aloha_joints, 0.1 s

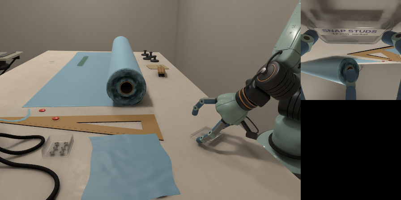R joints 12 -11 143 -60 51 69, 213 -226 40, -8 -70 -71, 84 -43 34, 96, tips 0 -63 146, 52 31 146, -40 23 147. Torso joints 154. Camera 862 50 355, -75 -57 -33, -61 79 3
[0.202, -0.192, 2.503, -1.052, 0.890, 1.206, 0.68, 0.000, -0.063, 0.146, 0.052, 0.031, 0.146, -0.040, 0.023, 0.147, 0.154]

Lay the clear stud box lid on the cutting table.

[0.202, -0.180, 2.510, -1.063, 0.880, 1.225, 0.57, 0.000, -0.054, 0.147, 0.044, 0.019, 0.146, -0.039, 0.023, 0.147, 0.154]
